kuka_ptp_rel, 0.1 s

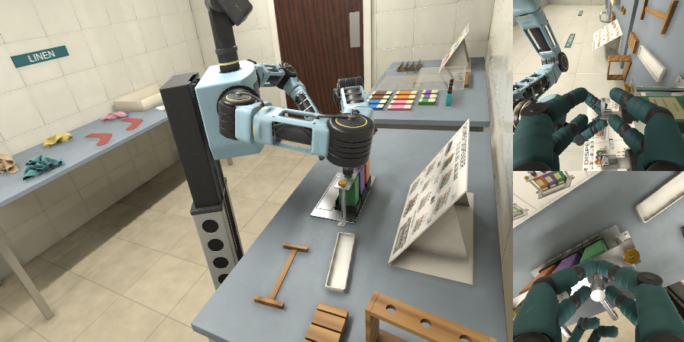R joints 79 37 -83 118 -97 95 48, 384 -86 202, -1 -1 -100, -85 -53 1, 0, tips 19 -8 127, 19 3 126, -19 15 130, -19 -17 130. L joints 73 56 -118 116 22 37 30, 324 -1 206, -5 -100 0, 1 0 -100, 24, tips 19 20 131, 19 -20 130, -19 -20 131, -19 20 131. Torso joints 756. Base. Camera 153 -1004 686, -7 89 -46, 99 -1 -17

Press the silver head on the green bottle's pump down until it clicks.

R: GRIP(9.9)
R: SET_thumb({thumb_x 0.0, thumb_y -3.5, thumb_z 0.1})
R: SET_index({index_x 0.0, index_y 5.5, index_z 1.1})
R: SET_middle({middle_x 0.0, middle_y 5.3, middle_z 1.2})
R: SET_ring({ring_x 0.0, ring_y -5.3, ring_z 1.1})
L: GRIP(23.6)
